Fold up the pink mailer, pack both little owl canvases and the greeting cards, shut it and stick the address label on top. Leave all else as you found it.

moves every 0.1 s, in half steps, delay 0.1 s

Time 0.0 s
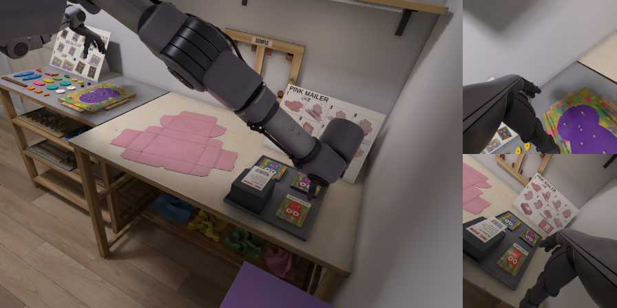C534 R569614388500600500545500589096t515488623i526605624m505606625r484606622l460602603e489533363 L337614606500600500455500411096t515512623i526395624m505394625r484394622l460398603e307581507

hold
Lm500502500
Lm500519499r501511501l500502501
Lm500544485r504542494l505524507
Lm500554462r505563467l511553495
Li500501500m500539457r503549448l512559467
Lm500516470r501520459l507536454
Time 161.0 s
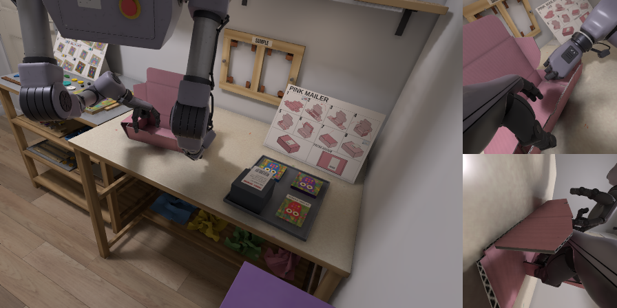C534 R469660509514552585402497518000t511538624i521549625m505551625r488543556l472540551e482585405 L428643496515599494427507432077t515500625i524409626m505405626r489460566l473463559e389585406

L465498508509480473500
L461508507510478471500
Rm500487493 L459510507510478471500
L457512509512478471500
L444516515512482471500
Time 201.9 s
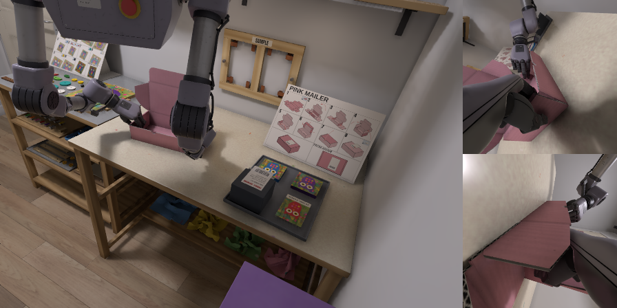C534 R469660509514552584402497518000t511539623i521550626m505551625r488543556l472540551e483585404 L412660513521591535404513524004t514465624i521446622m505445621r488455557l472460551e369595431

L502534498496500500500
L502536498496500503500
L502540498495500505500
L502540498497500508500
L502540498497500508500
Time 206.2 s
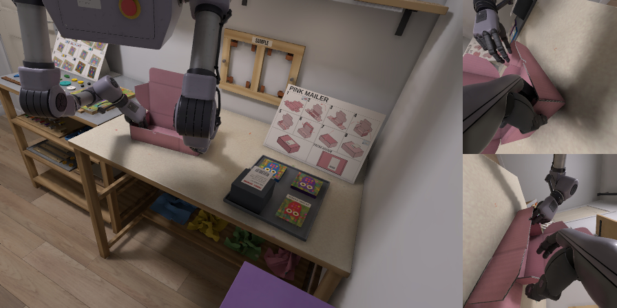C534 R469648497502576565414469540062t515508624i524586625m505585625r489540565l473538559e489575391 L413661513495591541403486521003t513464624i521446621m505446620r488457556l472460551e378594426

R504482486480514530500
R504482486480514530500
R504482486480514530500
R503484488480514530500
R502484486480514530500
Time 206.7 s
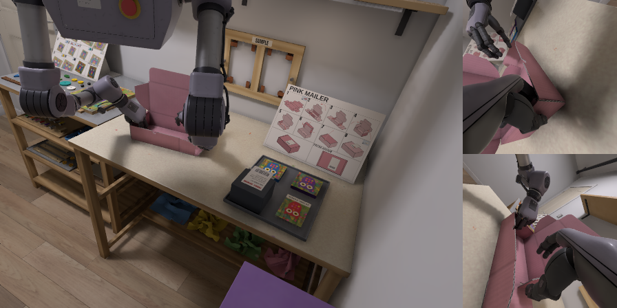C534 R469643493486586549432455559062t515508624i524586625m505585625r489540565l473538559e494573389 L413661513495591541403486521003t513464624i521446621m505446620r488457556l472460551e378594426

R491484479480508532500
R476486467482500530500
R455492456489488521500
R440498448496476514500
R441502454501474508500
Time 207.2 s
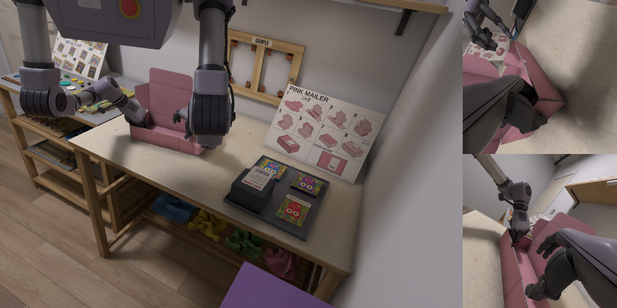C534 R460640484465586537440450562063t515508624i524586625m505585625r489540565l473538559e493570386 L413661513495591541403486521003t513464624i521446621m505446620r488457556l472460551e378594426

R452502464503478504500
R472500478
R491500491502494500500
hold
hold
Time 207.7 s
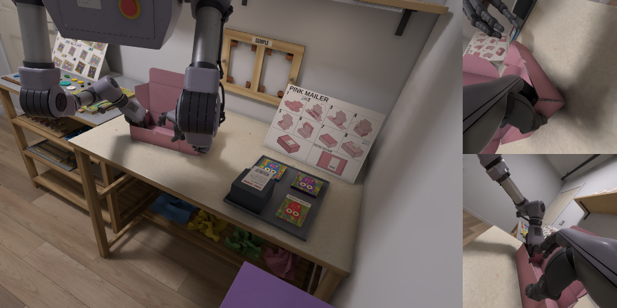C534 R453640479460585534435447554063t515508624i524586625m505585625r489540565l473538559e490570385 L413661513495591541403486521003t513464624i521446621m505446620r488457556l472460551e378594426

R510514497498494500500t500499500i500501500m500502500
R521530497498488500500t500496500i500505500m500505500
R531540496498482500500t500492500i501508500m500508500
R532544498496478498500t500491500i501508500m500509500
R530532502497478496500
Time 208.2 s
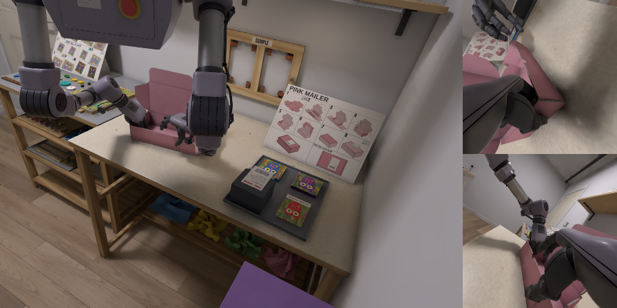C534 R457646478457585529430448548075t515502624i525592626m505592626r489540565l473538559e499575392 L413661513495591541403486521003t513464624i521446621m505446620r488457556l472460551e378594426

R526518505498480498500
R518510504498484498500i500501500
R513506506498488498500
R516502518
R520500533500496500500
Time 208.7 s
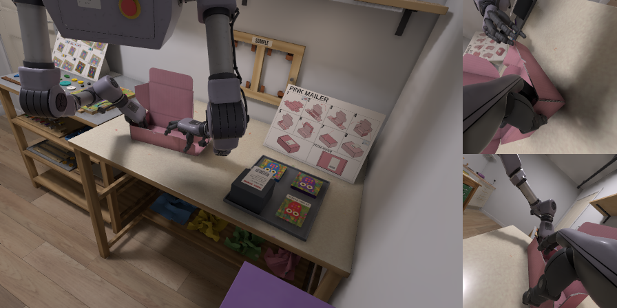C534 R462650480455587521422450538083t515498624i525596626m505596625r489540565l473538559e507579399 L413661513495591541403486521003t513464624i521446621m505446620r488457556l472460551e378594426

R519498543
R517498544500500500500
R506500545
R496500548
R482498548
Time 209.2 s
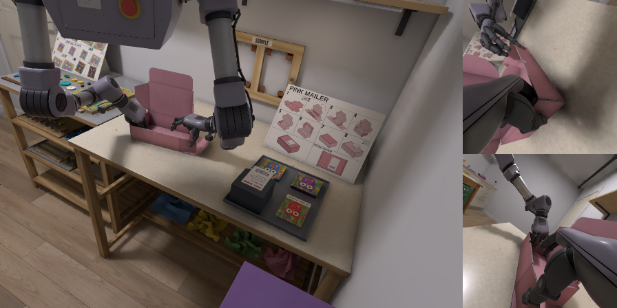C534 R466650492455587521422450537084t515497624i525596626m505596625r489540565l473538559e509584408 L413661512495591541403486521003t513464624i521446621m505446620r488457556l472460551e378594426

R472498545
R461498535
R455500525t500503501
R454500512t500504501
R455500502
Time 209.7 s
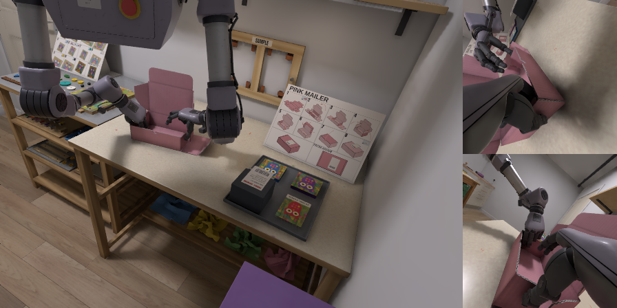C534 R456650501455587521422450537085t515496624i525596625m505596625r489540565l473538559e500589414 L413661512495591541403486521003t513464624i521446622m505446620r488457556l472460551e378594426

R457500493t500504501
R460502483t500504501
R468502480
R476500481
R486500484t501501500
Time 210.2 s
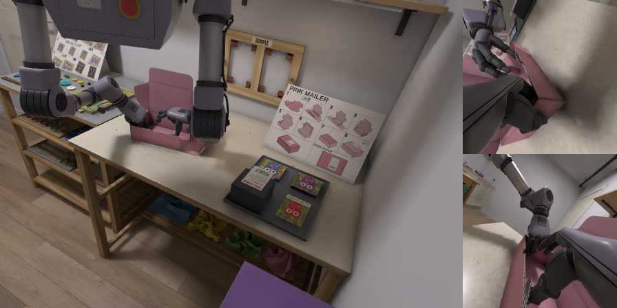C534 R446650498455587521422450537082t514499625i525596625m505596625r489540565l473538559e492588411 L413661512495591541403486521003t513464624i521446622m505446620r488457556l472460551e378594426

R496502487t502501500
R515500496t502500500
R536500502
R554500501t502498500
R560500491
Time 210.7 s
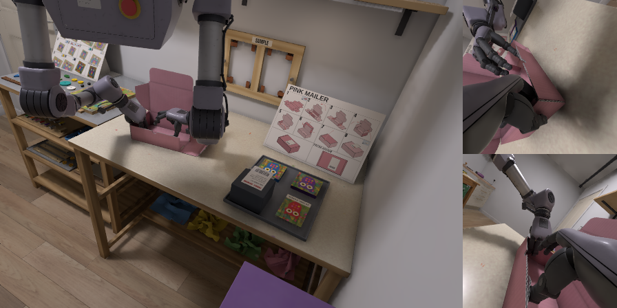C534 R450650498455587521422450537081t515500625i525596625m505596625r489540565l473538559e497588411 L413661512496591541403486521003t513464624i521446621m505445620r488457556l472460551e378594426

R558502475
R549502466t499499500
R530502473
hold
R500500498
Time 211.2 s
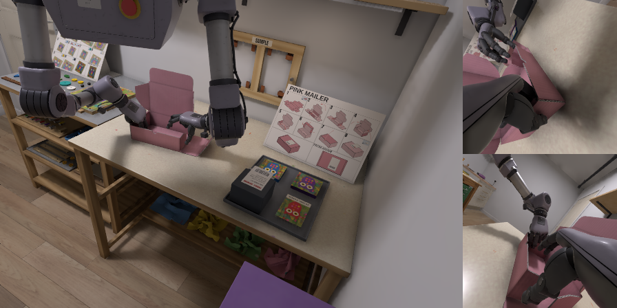C534 R462650493454586521422450537083t515498625i525596626m505596625r489540565l473538559e506585407 L413661512496591541403486521003t513464624i521446621m505445620r488457556l472460551e378594426

hold
hold
hold
R514494482502508502500t500497500i500503500m500503500
R529488463501518504500t500494499i501507500m500506500
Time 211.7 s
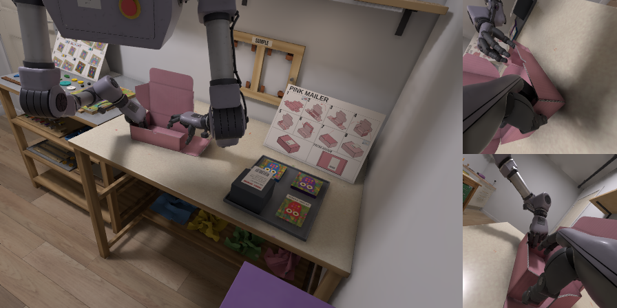C534 R462650493455586522422450538084t515498625i525596626m505596625r489540565l473538559e506584406 L413661512496591540403486521003t513464624i521446621m505445620r488457556l472460551e378594426

R547482443503526506500t500491498i501509499m500509500
R560482441507532509500m500507500
R585490450507536509500
R598504474507534507500
R602516503507532505500
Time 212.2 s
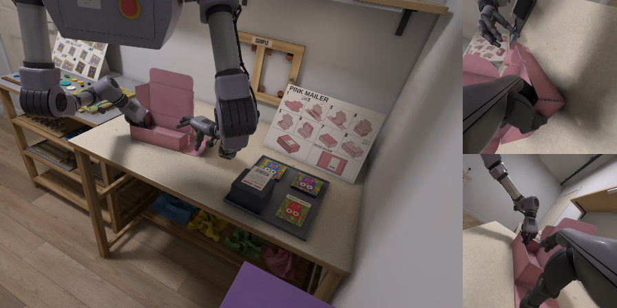C534 R478646481456582537438443554096t515488623i526605624m505606626r489540565l473538559e513571392 L413661512496591540403486521003t513464624i521446621m505445620r488457556l472460551e378594426

R589526529507528505500
R555536563504518502500
R516542585502508500500
R473538573500498500500
R448530546500494500500
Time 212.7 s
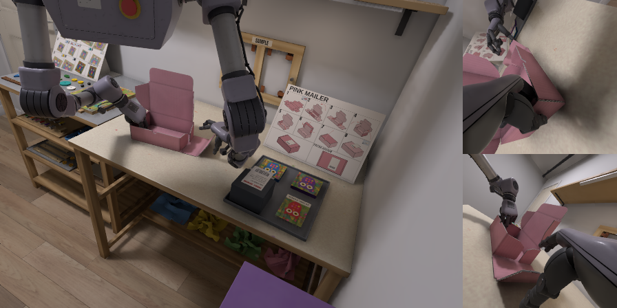C534 R491655496459579546449438560096t515488623i526605624m505606626r489540565l473538559e513580404 L413661512495591540403486521003t513464624i521446621m505445620r488457556l472460551e378594426

R445518521
R454508512500496498500
R467504508
R477504505500500500500
R484504502
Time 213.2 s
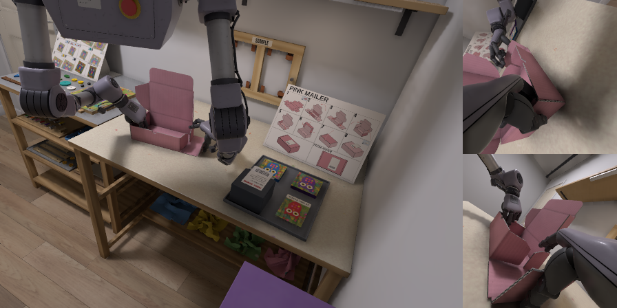C534 R480657500459579545446439558096t513486622i526605624m505606626r489540565l473538559e506584407 L413661512495591541403486521003t513464624i521446621m505445620r488457556l472460551e378594426

R488502500t503503501
R490496501t505504502
R492490501501498504500t506505502
R492478499503492504500t507507503
R490468501503484506500t507509504
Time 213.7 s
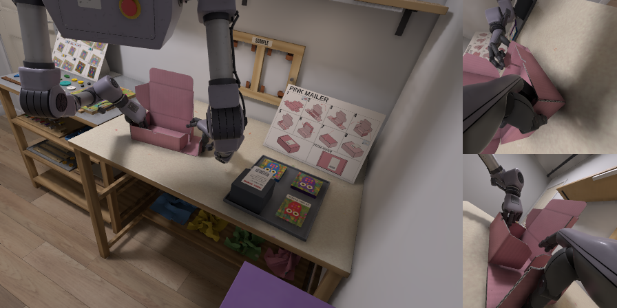C534 R478655500458579544445439557096t512482621i526605624m505606626r489540566l473538559e506584406 L413661512495591541403486521003t513464624i521446621m505445620r488457556l472460551e378594426

R486460502505478507500t507511504r500500501
R479456505505476509500t507512504
R473458507505474509500t505513504
R469464508505474509500t504514505
R477478505503482506500t503516505
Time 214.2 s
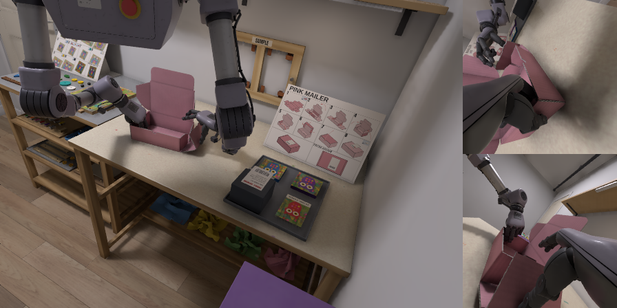C534 R473644501446576536436435542096t517482621i526606624m505606626r489540566l473538559e511584409 L413661512495591541403486521003t513464624i521446621m505446620r488457556l472460551e378594426

Rt502517505
Rt501517505
Rt500517505
hold
Rt500516504
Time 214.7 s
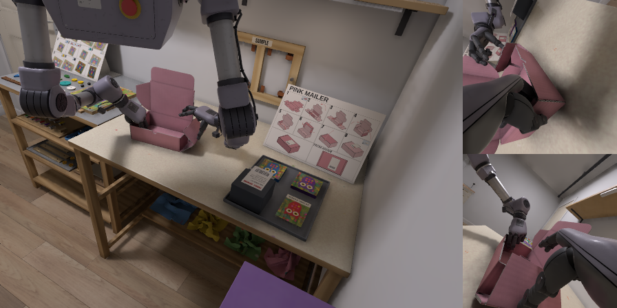C534 R472643501445576534435435540096t517486622i526606624m505606626r489540566l473538559e512584410 L413661512495591541403486521003t513464624i521446621m505446620r488457556l472460551e378594426

Rt499515504
R498504502503498506500t499511503i500498501m500498500
R523506493506492513500t499509502i499495501m500495500
R552510484510486517500t499511501i499492501m500492500
R571510479508490513500t499510500i499491500m500490500
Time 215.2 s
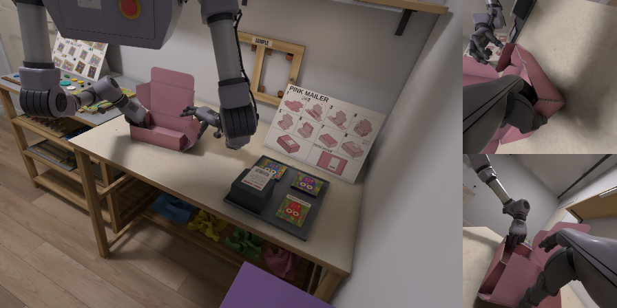C534 R477644499438572533437430535090t515496625i525600626m505601626r489540566l473538559e516584413 L413661512495591541403486521003t513464624i521446621m505445620r488457556l472460551e378594426

R577508477t500510500i499490500m500489500
R580506474t500510500i499490500m500489500
R576502475t500510500i499490500m500489500
R561502479t500511500i499490500m500490500
R546506486t500511500i499490500m500490500
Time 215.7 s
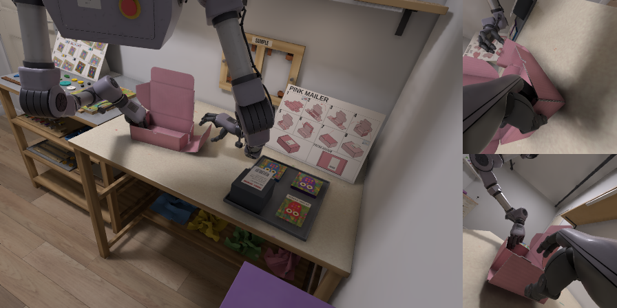C534 R495645494436569533439428532060t515510625i524585626m505585626r489540566l473538559e527580415 L413661512496591541403486521003t513464624i521446621m505446620r488457556l472460551e378594426

R525514491t500510500i499489500m500489500
R511520495t500503499i500497499m500497499r500500499
R500524496t501516497i499491499m500491498r500500497l500500498
R496524498t499500500i500498500m500498500r500499500l500500501
R494522499t500502500i500498500m500498500r500500501l500500501
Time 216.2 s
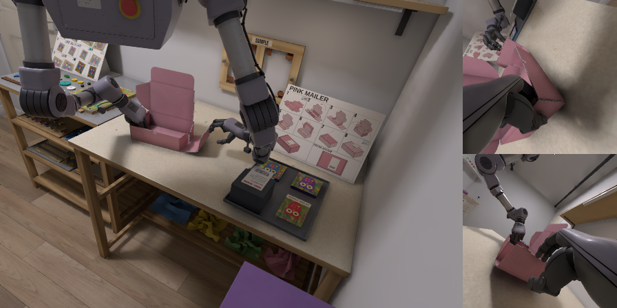C534 R499649493436569533439428532031t516526623i523571625m505572624r489540565l473538558e526582418 L413661512495591541403486521003t513464624i521446621m505446620r488457556l472460551e378594426

R494518499t499494501i500502500m500502501
R494514499
R494510499
R494508499
R494508499
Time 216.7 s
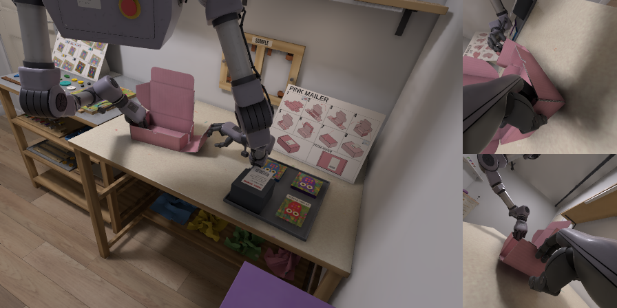C534 R497653493436569533439428532037t515521624i523573625m505573625r489540566l473538560e524584420 L413661512495591541403486521003t513464624i521446621m505446620r488457556l472460551e378594426

R494506499
R494504499
R494504499
R496506500
R496506498
